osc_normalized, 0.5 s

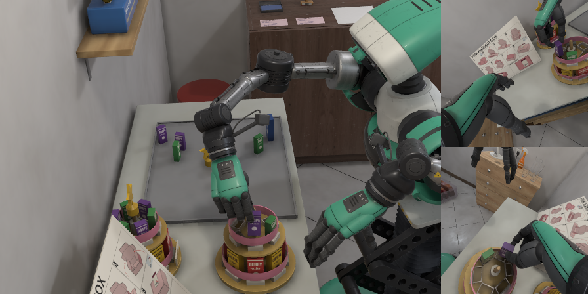R 489 190 200, -25 4 -97, 11 99 1, 5, tips 19 32 125, 18 60 125, 6 44 75, -10 40 66, -22 39 60. L 351 382 260, 0 0 -100, -100 0 0, 96, tips 15 12 123, 21 -106 124, 4 -106 125, -13 -107 122, -28 -104 102. Base. Camera 632 1090 1009, -8 -82 -57, -99 14 -6

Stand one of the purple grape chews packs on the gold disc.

[0.001, -0.001, -0.083, 0.000, 0.043, 0.007, 1.00, 0.000, 0.000, 0.000, 0.000, 0.000, 0.000, 0.000, 0.000, 0.000, 0.000, 0.000, 0.000, 0.000, 0.000, 0.000, 0.000, 0.000, 0.000, 0.000, 0.000, 0.000, -1.00, 0.000, 0.000, 0.000, 0.000, 0.000, 0.000, 0.000, 0.000, 0.000, 0.000, 0.000, 0.000, 0.000, 0.000, 0.000, 0.000, 0.000, 0.000]
